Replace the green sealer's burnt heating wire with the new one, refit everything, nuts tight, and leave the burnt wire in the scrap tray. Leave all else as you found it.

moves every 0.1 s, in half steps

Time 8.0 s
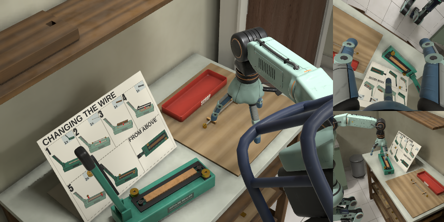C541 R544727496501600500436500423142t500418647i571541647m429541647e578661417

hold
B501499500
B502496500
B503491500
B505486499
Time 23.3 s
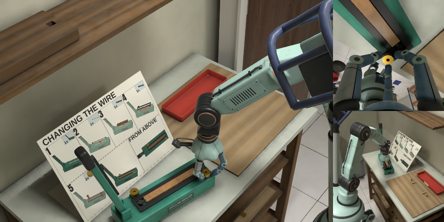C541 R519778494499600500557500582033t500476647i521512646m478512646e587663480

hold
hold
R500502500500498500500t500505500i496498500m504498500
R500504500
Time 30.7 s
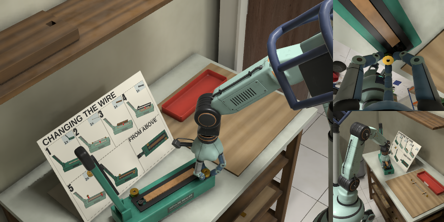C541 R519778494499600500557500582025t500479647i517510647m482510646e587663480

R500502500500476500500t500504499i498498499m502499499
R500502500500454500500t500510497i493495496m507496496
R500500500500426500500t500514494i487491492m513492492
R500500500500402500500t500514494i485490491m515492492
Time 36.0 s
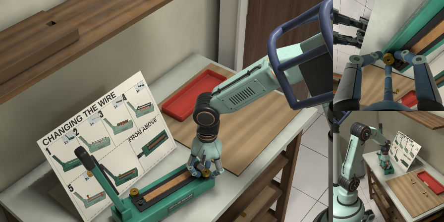C541 R519778494500600499428501569032t500476646i521512646m479512646e587663481

R500500500500608500500
R500500500500610500500
R500500500500612500500
R500500500499606498500
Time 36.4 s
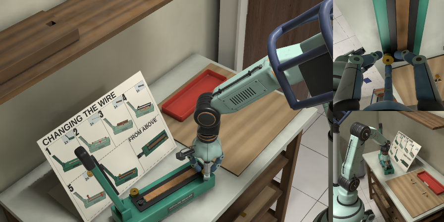C541 R519778494499600500501500600032t500476646i521512646m479512646e587663480

R500500500499588498500
R500500500500562500500
R500500500501532502500
R502500499500512500500
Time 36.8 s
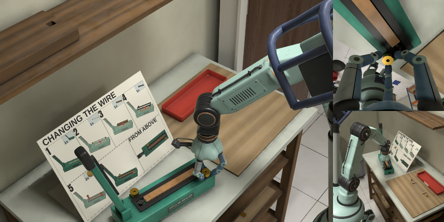C541 R519778494499600500557500582032t500476646i521512646m479512646e587663480

hold
hold
Rt500505500i496498500m504498500
R500502500
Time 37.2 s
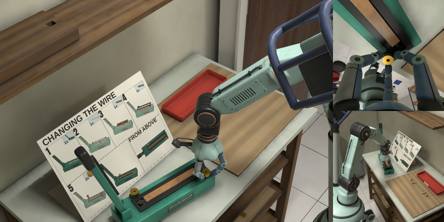C541 R519778494500600500558500582028t500478647i519511646m481511646e587663480

R500502500500498500500t500505500i496498500m504498500
R500500500500494500500t500499500i496498500m504498500
R501500502500476500500t500501500i499500500m501500500
R501500502500454500500t500506497i494496497m506497497
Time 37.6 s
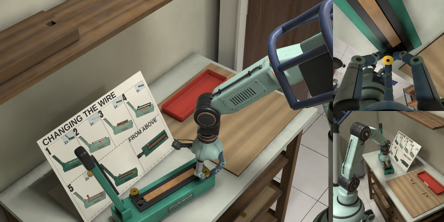C541 R519778494499600500547500588025t500478647i517510647m483510647e587663480

R500500500501424502500t500512495i489493494m512493494
R500500500501402502500t500515493i485490491m515491491
R500500500500392500500t500514494m514492492
R500500500500390500500i486490492
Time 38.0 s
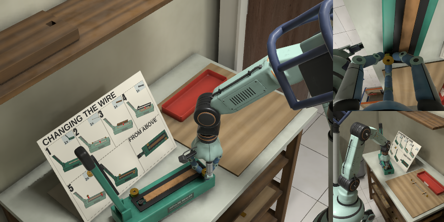C541 R519778494499600500487500599021t500481646i515510646m485509646e587663481

R500500500500388500500
R502500499500390500500i487489492
R503500501503392501500
R501500502503390501500
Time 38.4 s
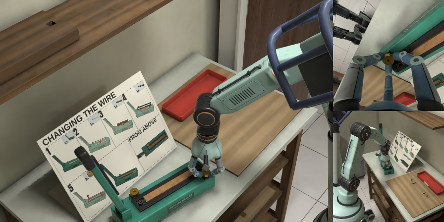C541 R519778494500600499418500557021t500481646i516510646m485509645e587663481

R501498502500388500500
R501500502500388500500
R503500501500392500500
R503498501502390499500
